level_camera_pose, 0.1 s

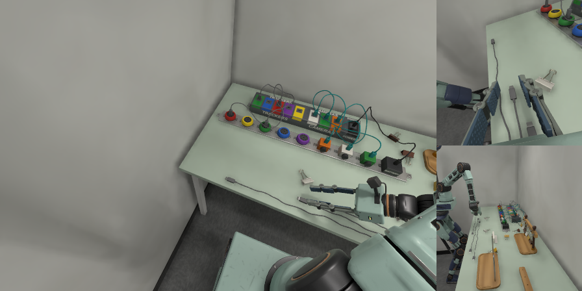R 337 656 252, -73 57 36, 44 0 90, 44. Base. Camera 725, 0 82 58, 100 0 0
R584664313427557536544500590044 B500500500

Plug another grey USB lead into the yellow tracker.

R584665313426557536544500590034
